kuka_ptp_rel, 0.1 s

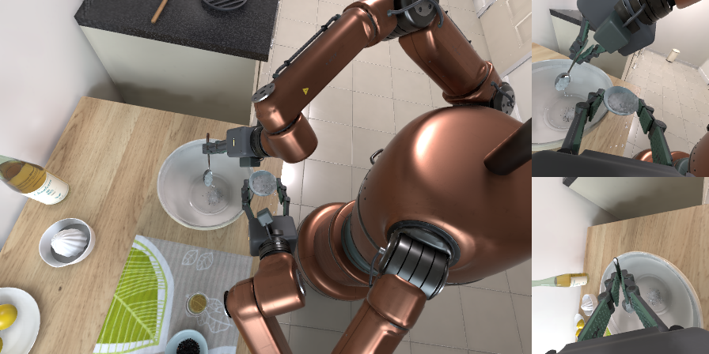R joints 136 13 -90 75 -99 68 138, 621 280 182, 67 18 -72, -43 -70 -57, 7. L joints -7 58 42 134 -75 66 -23, 455 274 170, 59 -66 -47, -74 -67 0, 69. Torso joints 190. Camera 372 490 782, 14 -36 -92, -79 -60 11

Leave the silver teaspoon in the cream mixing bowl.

R: PTP_REL {A1 0.99, A2 -0.52, A3 -1.27, A4 2.20, A5 -3.85, A6 -0.58, A7 2.62}
R: GRIP(0.0)
L: GRIP(63.5)
